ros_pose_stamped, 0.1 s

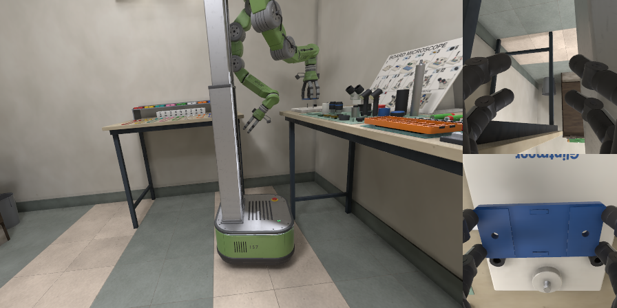R 381 183 903, -1 -2 -100, -17 99 -2, 106, tips 18 -61 148, 18 61 148, -18 61 148, -18 -61 148. L -10 205 733, -67 7 -74, -11 -99 0, 49, tips 18 33 147, 18 -33 146, -18 -33 146, -18 33 146. Base. Camera 42 -1210 943, -12 96 -26, 99 10 -8
right_pose: {position: {x: 0.3809, y: 0.1831, z: 0.9032}, orientation: {x: 0.086, y: -0.996, z: 0.011, w: 0.006}}
right_gripper: {position: 0.1057}
right_thumb: {thumb_x: 0.0184, thumb_y: -0.0608, thumb_z: 0.1476}
right_index: {index_x: 0.0184, index_y: 0.0609, index_z: 0.1475}
right_middle: {middle_x: -0.0184, middle_y: 0.0611, middle_z: 0.1475}
right_ring: {ring_x: -0.0184, ring_y: -0.0607, ring_z: 0.1476}
left_pose: {position: {x: -0.0101, y: 0.2047, z: 0.7329}, orientation: {x: -0.932, y: 0.049, z: 0.358, w: 0.020}}
left_gripper: {position: 0.0494}
left_thumb: {thumb_x: 0.0184, thumb_y: 0.0327, thumb_z: 0.1467}
left_index: {index_x: 0.0184, index_y: -0.0327, index_z: 0.1465}
left_middle: {middle_x: -0.0184, middle_y: -0.0327, middle_z: 0.1465}
left_ring: {ring_x: -0.0184, ring_y: 0.0327, ring_z: 0.1465}
base: {forward: 0.0000, left: 0.0000, turn_left: 0.000}

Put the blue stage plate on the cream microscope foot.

right_pose: {position: {x: 0.3837, y: 0.1926, z: 0.9034}, orientation: {x: 0.083, y: -0.997, z: 0.004, w: 0.005}}
right_gripper: {position: 0.0908}
right_thumb: {thumb_x: 0.0184, thumb_y: -0.0370, thumb_z: 0.1483}
right_index: {index_x: 0.0184, index_y: 0.0233, index_z: 0.1472}
right_middle: {middle_x: -0.0184, middle_y: 0.0236, middle_z: 0.1473}
right_ring: {ring_x: -0.0184, ring_y: -0.0225, ring_z: 0.1474}
left_pose: {position: {x: -0.0101, y: 0.2044, z: 0.7329}, orientation: {x: -0.932, y: 0.048, z: 0.359, w: 0.020}}
left_gripper: {position: 0.0498}
left_thumb: {thumb_x: 0.0184, thumb_y: 0.0326, thumb_z: 0.1468}
left_index: {index_x: 0.0184, index_y: -0.0335, index_z: 0.1467}
left_middle: {middle_x: -0.0184, middle_y: -0.0335, middle_z: 0.1467}
left_ring: {ring_x: -0.0184, ring_y: 0.0322, ring_z: 0.1467}
